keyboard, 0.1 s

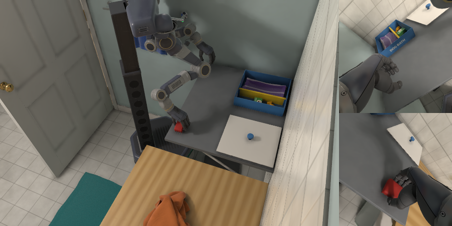R -30 1248 1062, -4 100 -7, 96 2 -29, 45, tips 16 17 124, 21 76 125, 4 76 125, -13 76 122, -27 90 109. L 153 1153 1491, 3 100 -9, -87 7 48, 26, tips 15 -26 124, 21 -68 125, 4 -68 125, -13 -68 122, -27 -70 109. Base. Camera 1275, -5 73 68, 100 7 0

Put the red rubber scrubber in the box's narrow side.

R> r5 x16 index 0 -1 0 middle 0 -1 0 ring 0 -1 0 little 0 -1 0 L> x1
